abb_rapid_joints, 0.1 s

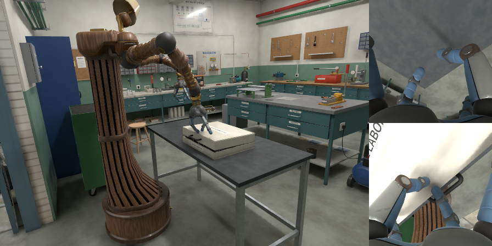R joints 64 101 -131 123 70 -45 -133, 526 -374 148, 10 3 -99, -96 -27 -11, 10, tips 0 -15 179, 146 0 157, 0 16 179, -145 0 159. L joints 59 94 -105 133 83 -76 94, 495 230 280, 0 -1 -100, -94 -34 0, 44, tips 0 32 179, 144 0 160, 0 -32 179, -146 0 158. Torso joints 466. Base. Camera 203 -1811 590, 14 96 -26, 99 -16 -5
T_ROB_R: MoveAbsJ [64.5,101.2,-130.8,122.6,70.4,-45.3,-132.6], vmax, fine, tool0;
T_ROB_R: g_MoveTo 10.4;
T_ROB_R: Set_thumb [0.0,-14.5,179.3];
T_ROB_R: Set_index [146.2,-0.1,157.4];
T_ROB_R: Set_middle [0.1,15.5,179.3];
T_ROB_R: Set_ring [-145.0,0.0,158.6];
T_ROB_L: MoveAbsJ [59.4,94.5,-105.0,133.3,82.7,-75.6,93.8], vmax, fine, tool0;
T_ROB_L: g_MoveTo 43.9;
T_ROB_L: Set_thumb [0.0,31.9,178.8];
T_ROB_L: Set_index [143.7,0.1,159.7];
T_ROB_L: Set_middle [0.1,-31.6,178.6];
T_ROB_L: Set_ring [-146.0,0.0,157.7];
Set_torso [466.5];
Set_base [0.0,0.0,0.0];

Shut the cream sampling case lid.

T_ROB_R: MoveAbsJ [62.6,101.2,-130.9,121.0,73.8,-46.4,-134.3], vmax, fine, tool0;
T_ROB_R: g_MoveTo 0.0;
T_ROB_R: Set_thumb [0.0,-8.4,179.2];
T_ROB_R: Set_index [146.2,-0.1,157.7];
T_ROB_R: Set_middle [0.1,9.4,179.3];
T_ROB_R: Set_ring [-146.4,0.0,157.5];
T_ROB_L: MoveAbsJ [59.4,94.5,-105.0,133.4,82.7,-75.6,93.9], vmax, fine, tool0;
T_ROB_L: g_MoveTo 44.0;
T_ROB_L: Set_thumb [0.0,32.2,178.9];
T_ROB_L: Set_index [147.0,0.1,156.5];
T_ROB_L: Set_middle [0.1,-31.4,178.6];
T_ROB_L: Set_ring [-145.0,0.0,158.2];
Set_base [0.0,-0.1,0.0];
